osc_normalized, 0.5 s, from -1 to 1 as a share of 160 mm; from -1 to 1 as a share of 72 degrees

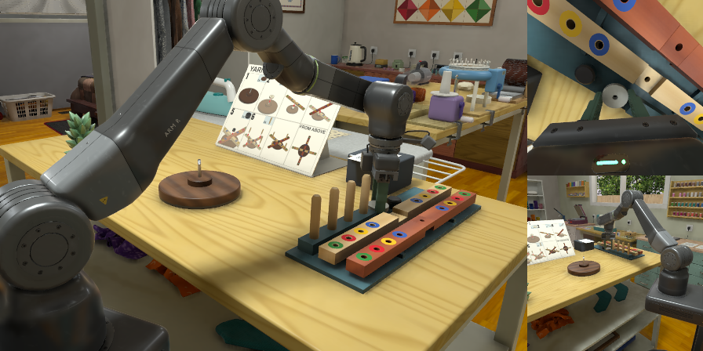R 630 -357 1017, 0 0 -100, -95 -31 0, 46. Base. Camera -309 -486 1399, 87 37 -33, 40 -92 2

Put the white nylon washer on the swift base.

[0.097, 0.416, 0.345, 0.000, 0.005, 0.139, 0.32, 0.000, 0.000, 0.000]
